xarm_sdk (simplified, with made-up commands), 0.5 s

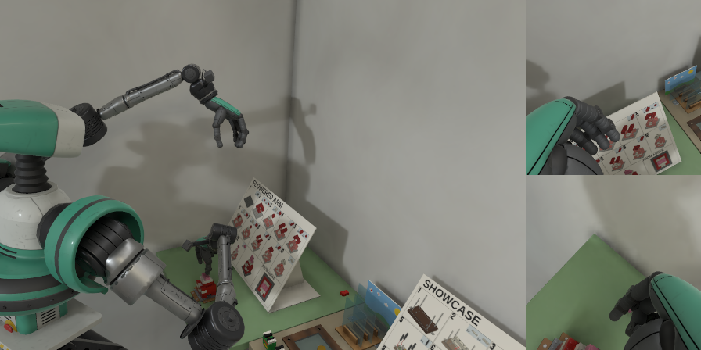R 450 -133 90, 6 9 -99, 48 87 11, 26, tips 14 18 124, 15 75 126, 6 43 74, -10 40 66, -21 39 59. L 505 -197 501, -27 -22 -94, -82 57 10, 45, tips 15 -17 124, 21 -77 125, 4 -77 125, -13 -77 122, -28 -80 109. Base. Camera -427 -862 878, 79 47 -38, 52 -85 3
right.set_servo_cartesian([450.1, -133.2, 89.6, 173.6, 0.5, 150.8])
right.set_gripper_position(231)
right.move_thumb(14.1, 18.1, 124.0)
right.move_index(15.0, 75.0, 125.9)
right.move_middle(6.0, 43.4, 73.8)
right.move_ring(-9.9, 40.0, 65.8)
right.move_little(-21.2, 39.4, 59.4)
left.set_servo_cartesian([505.4, -196.7, 501.2, 173.8, -19.6, -122.7])
left.set_gripper_position(397)
left.move_thumb(15.2, -17.1, 124.3)
left.move_index(20.8, -77.1, 124.9)
left.move_middle(3.7, -76.8, 125.0)
left.move_ring(-12.9, -77.4, 121.7)
left.move_little(-27.9, -79.6, 109.4)
base.move(0.0, 0.0, 0.0)

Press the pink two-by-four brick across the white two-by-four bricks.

right.set_servo_cartesian([446.3, -132.6, 106.2, 173.0, -0.1, 151.0])
right.set_gripper_position(217)
right.move_thumb(15.3, 19.2, 124.5)
right.move_index(14.8, 75.1, 125.8)
right.move_middle(5.7, 43.7, 73.9)
right.move_ring(-10.0, 40.0, 65.6)
right.move_little(-20.9, 39.4, 59.4)
left.set_servo_cartesian([509.5, -197.2, 499.5, 173.6, -19.7, -122.6])
left.set_gripper_position(399)
left.move_thumb(15.1, -17.2, 124.3)
left.move_index(20.8, -77.6, 124.8)
left.move_middle(3.7, -76.7, 124.9)
left.move_little(-28.0, -79.3, 109.3)
base.move(0.4, 0.1, 0.0)
